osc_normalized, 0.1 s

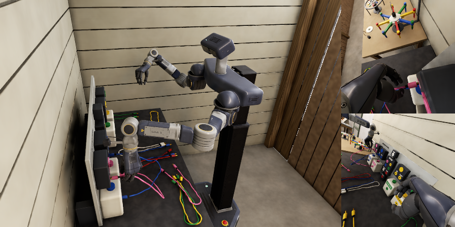R 409 -428 334, 12 33 -94, 76 58 30, 24, tips 15 27 124, 24 66 125, 6 67 126, -10 40 66, -21 39 59. L 613 356 242, 30 -37 -88, 26 -86 44, 13, tips 15 -34 124, 23 -61 125, 6 -62 125, -10 -41 66, -22 -39 59. Base. Camera 619 1153 1014, -22 -83 -51, -97 25 2

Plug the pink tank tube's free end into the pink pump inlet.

[0.000, 0.000, 0.000, 0.000, 0.000, 0.000, 0.50, 0.000, 0.000, 0.000, 0.000, 0.000, 0.000, 0.000, 0.000, 0.000, 0.000, 0.000, 0.000, 0.000, 0.000, 0.000, 0.019, -0.004, -0.015, 0.000, 0.000, 0.000, 0.68, 0.000, 0.000, 0.000, 0.000, 0.000, 0.000, 0.000, 0.000, 0.000, 0.000, 0.000, 0.000, 0.000, 0.000, 0.000, 0.000, 0.000, 0.000]
